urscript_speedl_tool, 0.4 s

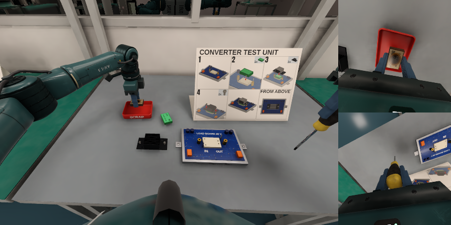R 393 224 236, 1 100 -1, -98 1 20, 29. L -148 389 491, 0 100 0, -2 0 100, 36. Base. Head 0 43. Camera 1249, 0 68 73, 100 0 0

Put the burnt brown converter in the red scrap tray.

speedl(in_tool([0.000, 0.000, 0.000, 0.00, 0.00, 0.00]), a=5) # right
rq_move(255) # right
speedl(in_tool([-0.002, -0.007, 0.027, -0.02, 0.00, 0.00]), a=5) # left
rq_move(254) # left
set_base([0.000, 0.000, 0.000])
set_head([0.00, 0.00])
